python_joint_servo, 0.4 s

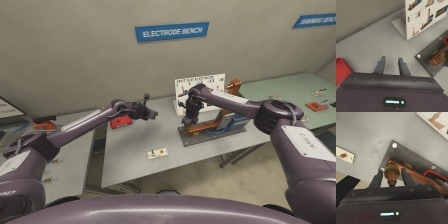R joints 76 23 -95 70 -76 -9 88, 541 -118 135, 0 0 -100, 75 -66 0, 52. L joints 49 45 -65 99 -41 -35 -94, 598 113 194, 58 -27 -77, -42 -91 0, 36. Torso joints 938. Base. Head 2 50. Camera 135 3 765, 64 2 -77, 3 -100 0
right.servo_j([1.334, 0.394, -1.656, 1.223, -1.326, -0.152, 1.540])
right.gripper.move(0.052)
left.servo_j([0.862, 0.783, -1.134, 1.720, -0.723, -0.611, -1.635])
left.gripper.move(0.036)
torso.move(0.938)
base.move(0.000, 0.000, 0.000)
head.move(0.032, 0.871)

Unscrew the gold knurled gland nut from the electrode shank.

right.servo_j([1.301, 0.398, -1.598, 1.218, -1.352, -0.196, 2.421])
right.gripper.move(0.012)
